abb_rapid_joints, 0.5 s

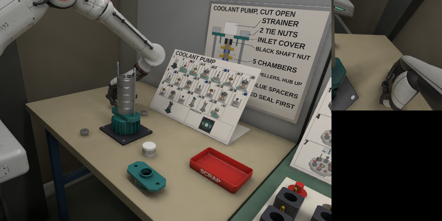R joints 3 47 79 8 89 -157, 631 83 11, 0 0 -100, -37 93 0, 8, tips 24 44 154, 25 87 157, 9 62 106, -14 57 94, -30 55 85. Torso joints 437. Base. Camera 46 -711 457, 68 61 -41, 69 -72 7
MoveAbsJ [3.0,47.0,78.7,8.2,89.5,-156.7], vmax, fine, tool0;
g_MoveTo 8.4;
Set_thumb [24.1,44.4,154.4];
Set_index [25.0,86.5,156.8];
Set_middle [8.9,61.6,105.6];
Set_ring [-13.9,57.1,94.1];
Set_little [-30.4,55.3,84.9];
Set_torso [437.0];
Set_base [0.0,0.0,0.0];

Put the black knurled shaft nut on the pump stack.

g_MoveTo 0.0;
Set_thumb [25.0,51.4,152.1];
Set_index [26.2,76.9,153.6];
Set_middle [8.9,61.6,102.6];
Set_ring [-13.9,57.1,91.1];
Set_little [-29.4,56.3,81.9];
Set_base [0.0,0.1,0.0];
